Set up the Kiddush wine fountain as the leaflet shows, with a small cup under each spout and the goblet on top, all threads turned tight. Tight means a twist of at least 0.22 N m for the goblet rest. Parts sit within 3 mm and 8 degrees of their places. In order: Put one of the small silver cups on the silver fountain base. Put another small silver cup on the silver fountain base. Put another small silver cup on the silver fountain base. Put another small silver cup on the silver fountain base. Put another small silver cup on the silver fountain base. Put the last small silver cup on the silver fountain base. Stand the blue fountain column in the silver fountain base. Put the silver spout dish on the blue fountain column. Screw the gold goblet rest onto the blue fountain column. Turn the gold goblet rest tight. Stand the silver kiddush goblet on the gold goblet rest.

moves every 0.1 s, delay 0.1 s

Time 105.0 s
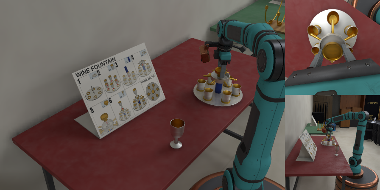C533 R596694588500600500477500403057

R501499499500572500500
R501499499500572500500
R501499499500572500500
R501499499500572500500
R501499499500572500500
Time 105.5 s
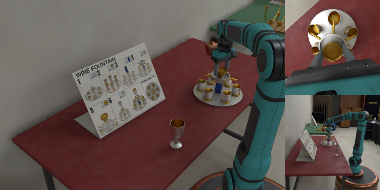C533 R596694588500600500406500467057

R501499499500572500500
R501499499500572500500
R501499499500572500500
R501499499500572500500
R501499499500572500500
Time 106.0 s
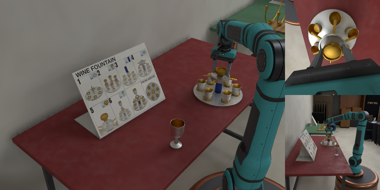C533 R596694588500600500422500562057

R501499499500572500500
R501499499500572500500
R501499499500572500500
R501499499500572500500
R501499499500572500500
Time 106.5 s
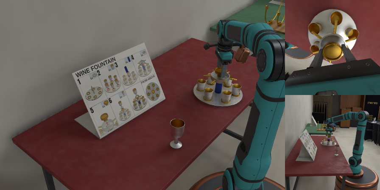C533 R596694588500600500501500600057

R501499499500572500500
R501499499500572500500
R501499499500572500500
R501499499500562500500
R501499499500541500500
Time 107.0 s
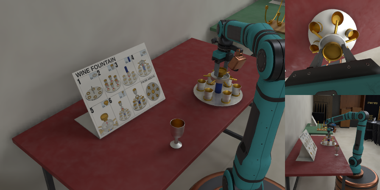C533 R596694588500600500589500546057

hold
hold
hold
hold
R501499499500500500512
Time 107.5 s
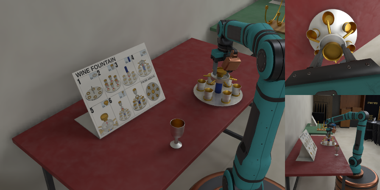C533 R596694588500600500596500529057

hold
hold
hold
R500499499500497500500
R500499499500480500500
R501499499500458500500
